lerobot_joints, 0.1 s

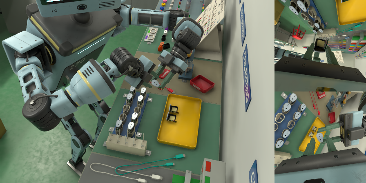R joints 123 32 -69 102 101 -71 -97, 523 -12 1031, 13 64 -76, 17 74 65, 36. L joints 121 32 -74 89 -57 69 -46, 533 17 1008, -14 -75 -65, 98 -19 0, 39. Torso joints 329. Base. Camera 991 -685 1720, -46 57 -67, 78 63 0
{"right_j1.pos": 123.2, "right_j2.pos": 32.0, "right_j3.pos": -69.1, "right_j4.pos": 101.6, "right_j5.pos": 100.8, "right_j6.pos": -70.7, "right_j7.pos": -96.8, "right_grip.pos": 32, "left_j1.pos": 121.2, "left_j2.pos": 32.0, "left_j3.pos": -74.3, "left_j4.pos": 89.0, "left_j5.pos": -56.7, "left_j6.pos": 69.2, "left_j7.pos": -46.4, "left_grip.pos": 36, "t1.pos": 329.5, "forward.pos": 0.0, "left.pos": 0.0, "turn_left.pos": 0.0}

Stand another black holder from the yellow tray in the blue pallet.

{"right_j1.pos": 121.9, "right_j2.pos": 31.4, "right_j3.pos": -69.6, "right_j4.pos": 101.9, "right_j5.pos": 99.1, "right_j6.pos": -69.1, "right_j7.pos": -96.9, "right_grip.pos": 32, "left_j1.pos": 121.2, "left_j2.pos": 32.0, "left_j3.pos": -74.3, "left_j4.pos": 89.0, "left_j5.pos": -56.8, "left_j6.pos": 69.2, "left_j7.pos": -46.4, "left_grip.pos": 31, "t1.pos": 329.4, "forward.pos": 0.1, "left.pos": -0.2, "turn_left.pos": 0.0}
